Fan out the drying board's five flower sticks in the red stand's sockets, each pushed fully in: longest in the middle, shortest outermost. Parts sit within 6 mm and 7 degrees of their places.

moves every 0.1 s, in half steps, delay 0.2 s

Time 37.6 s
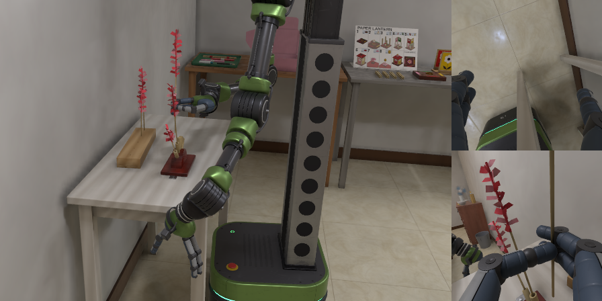C522 R470614619435501424424501565000t500522622i512521645m488522646e544609743 L474694525488599498415491552126t500575645i512426647m488426647e523602590

hold
hold
R504508503
R504518503
R504524501
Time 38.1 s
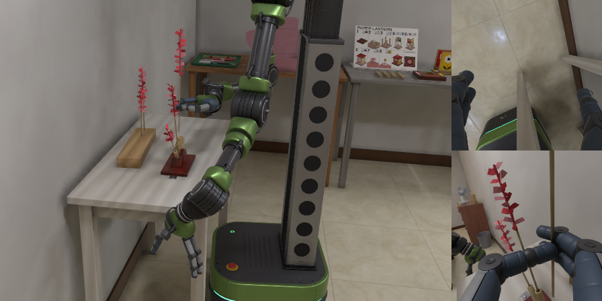C522 R471614619435500424424501565000t500522622i512521645m488522646e544609743 L474694525488599498415491552126t500575645i512426647m488426647e523602590

R502522500
R502520500
R502518502
R502522502
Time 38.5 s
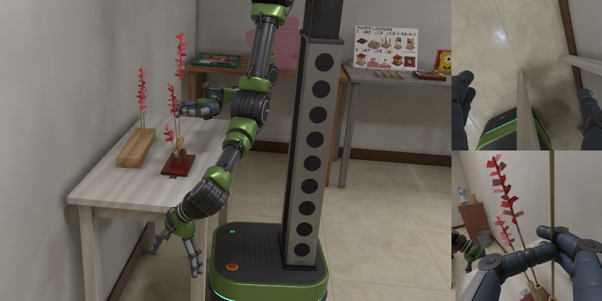C522 R471617619435500424424501565000t500522622i512521645m488522646e544609743 L474694525488599498415491552126t500575645i512426647m488426647e523602590

R502526502
R502532502
R502536502
R502534502
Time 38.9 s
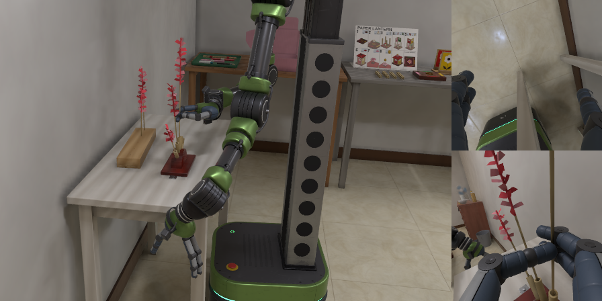C522 R471622619435500424424501565000t500522622i512521645m488522646e544609743 L474694525488599498415491552126t500575645i512426647m488426647e523602590

R502530502
R502524502
R502518500
hold
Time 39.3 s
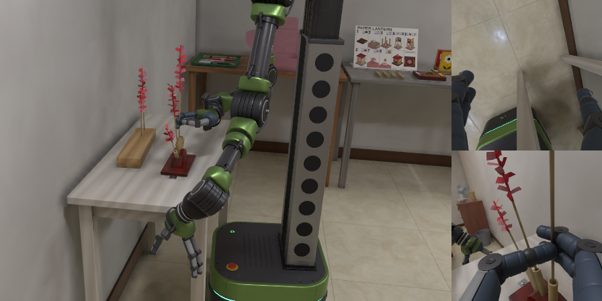C522 R471627619435500424424501565000t500522622i512521645m488522646e543609742 L474694525488599498415491552126t500575645i512426647m488426647e523602590

R502506502500500498500
hold
hold
hold
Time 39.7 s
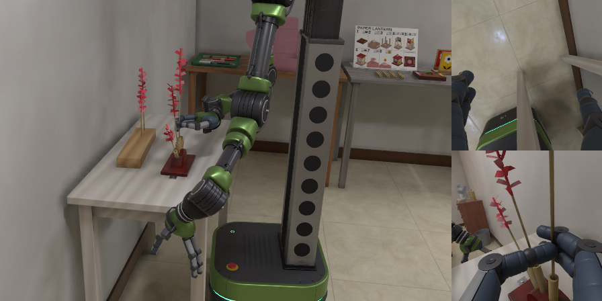C522 R471628619435500424424501565000t500523622i512521645m488522646e543609741 L474694525488599498415491552126t500575645i512426647m488426647e523602590

Rt500501500i500512501m500512501
R504506503i500516503m500516503
Ri500516502m500517502
Rt500499501i500517501m500516501
R502498502t500499500i500512499m500512499
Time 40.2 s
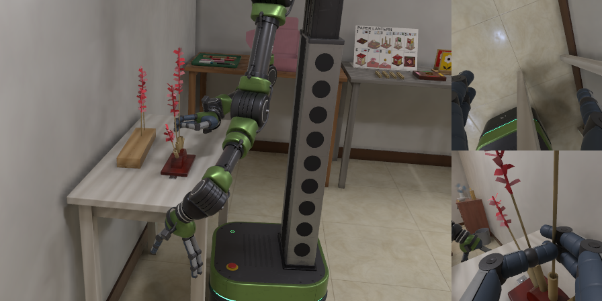C522 R471629619435501424424501565000t500523622i512532647m488532648e543609742 L474694525488599498415491552126t500575645i512426647m488426647e523602590

Ri500511498m500510498
Rm500507498
Ri500504499m500504499
Ri500502500
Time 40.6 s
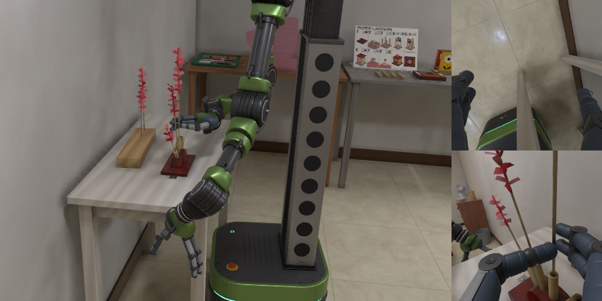C522 R471629619435501424424502565006t500523622i512546647m488547647e543609742 L474694525488599498415491552126t500575645i512426647m488426647e523602590

hold
hold
R514498516
R526498532
R533500551
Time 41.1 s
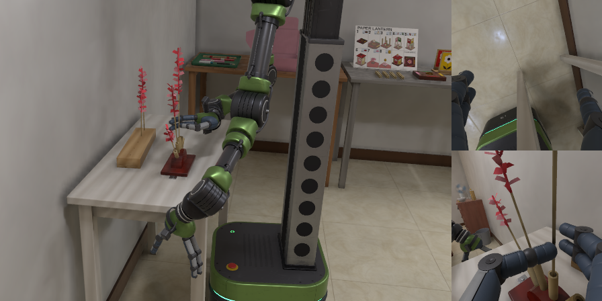C522 R471629620435501424424502565009t500522622i512549646m488549646e543609742 L474694525488599498415491552126t500575645i512426647m488426647e523602590

R529502563500504500500
R507508578500510502500
R481514588500516502500
R455520598500522502500
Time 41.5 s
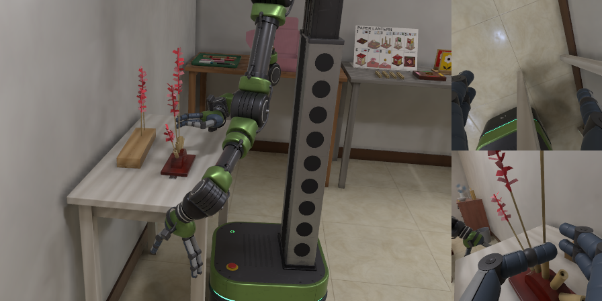C522 R476630629433501426426502567009t500522622i512549646m488549646e549608750 L474694525488599498415491552126t500575645i512426647m488426647e523602590

R438522604500526500500
R432522607500528500500
R427524608500528502500
R427524608500528502500
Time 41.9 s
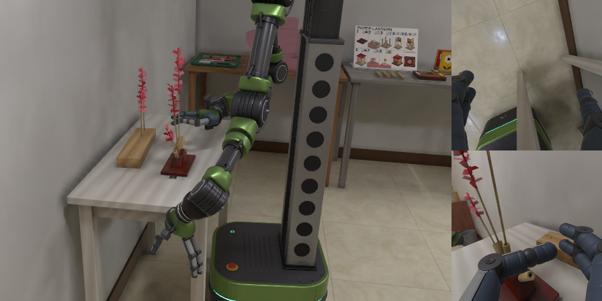C522 R466634647424501435435501576009t500522622i512549646m488549646e557606752 L474694525488599498415491552126t500575645i512426647m488426647e523602590

R425524608500530502500
R425524608500530500500
R428524607500530500500
R430524605500528500500
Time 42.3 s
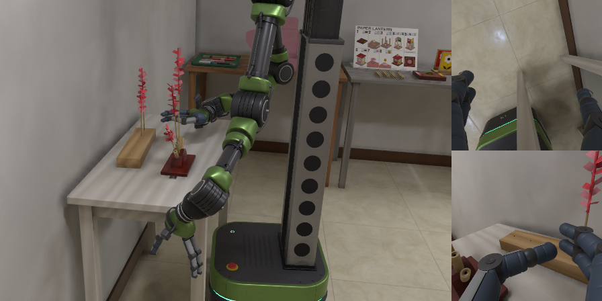C522 R453638665414500448448501586009t500522622i512549646m488549646e562606748 L474694525488599498415491552126t500575645i512426647m488426647e523602589

R433522597500528502500
R443518583502524502500
R458514563500518502500
R476508539500510500500
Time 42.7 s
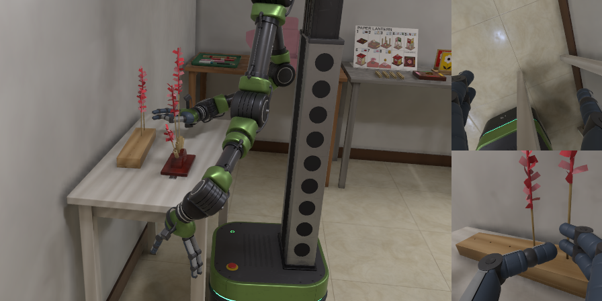C522 R441642682407500462462500593009t500522622i512549646m488549646e561606742 L474694525488599498415491552126t500575645i512426647m488426647e523602589

hold
hold
hold
hold
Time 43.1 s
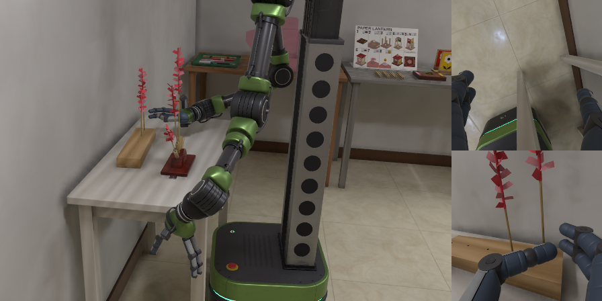C522 R438643687406500466466500594009t500522622i512549646m488549646e560607740 L474694525488599498415491552126t500575645i512426647m488426647e523602589

R491500493502502500500
R480500485506502501500
R469500479
R466500481506502499500
R466500483
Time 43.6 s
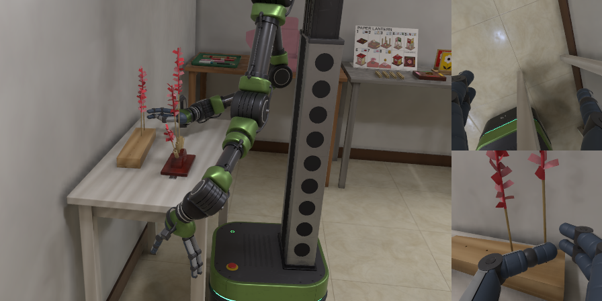C522 R435643685406500467467498594009t500522622i512549646m488549646e558607740 L474694525488599498415491552126t500575645i512426647m488426647e523602589

R468500487
R469500489
R475498492
R483498493
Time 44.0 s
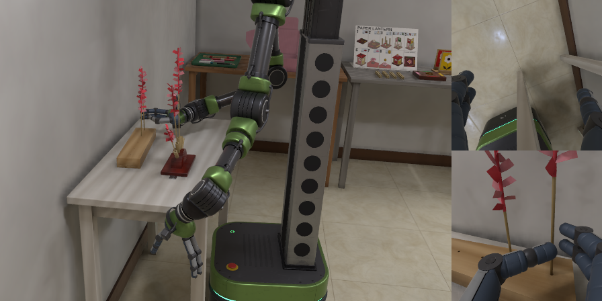C522 R429644682405502468468497595009t500522622i512549646m488549646e552608739 L474694525488599498415491552126t500575645i512426647m488426647e523602589

hold
hold
R502498502
hold
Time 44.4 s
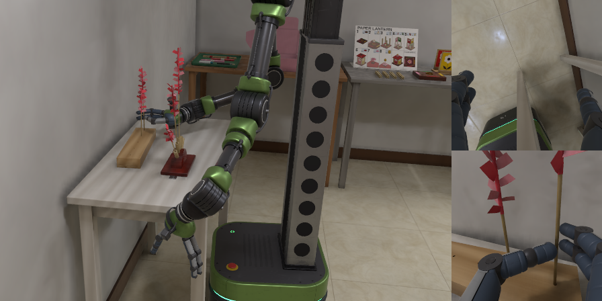C522 R427643681405502468468497595009t500522622i512549646m488549646e550609739 L474694525488599498415491552126t500575645i512426647m488426647e523602590

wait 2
Ri500490500m500490500
Ri500486501m500486501
Ri500484499m500483499
Ri500485499m500485499
Ri500486498m500485498
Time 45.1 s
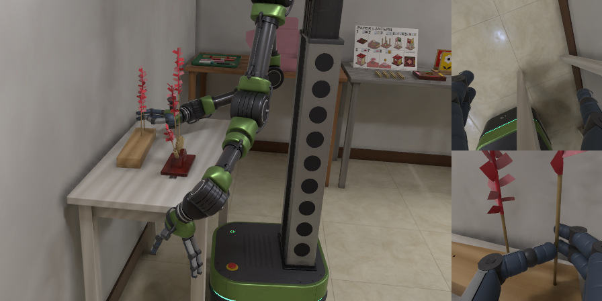C522 R427643681405502468468497595000t500522622i512537647m488537647e550609739 L474694525488599498415491552126t500575645i512426647m488426647e523602589

Ri500488499m500487499
Ri500489499m500488499
Ri500489499m500489499
Rt500501500i500489499m500488498
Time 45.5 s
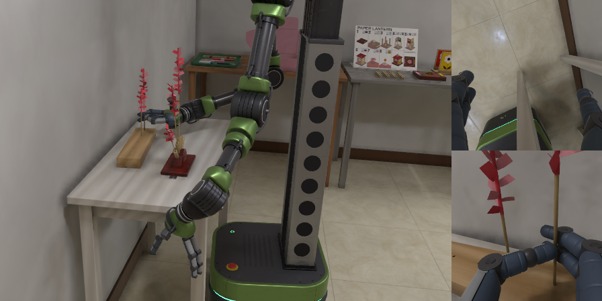C522 R427643681405502468468497595000t500522622i512523645m488523646e550609739 L474694525488599498415491552126t500575645i512426647m488426647e523602589

Ri500489499m500488498
Rt500503499i500489498
hold
Rt500505498m500490497
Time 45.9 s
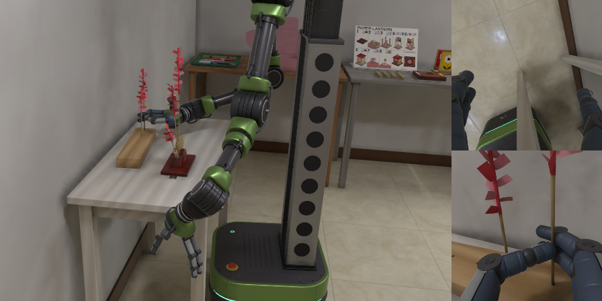C522 R427643681405502468468497595000t500521623i512520646m488520646e550609739 L474694525488599498415491552126t500575645i512426647m488426647e523602590

hold
R502492502
R502482502
R502470502
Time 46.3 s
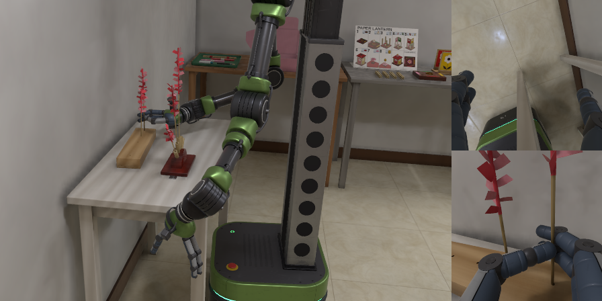C522 R427643681405502468468497595000t500522623i512520646m488520646e550609739 L474694525488599498415491552126t500575645i512426647m488426647e523602589

R502458500
R502454500
R502458500
R502468500
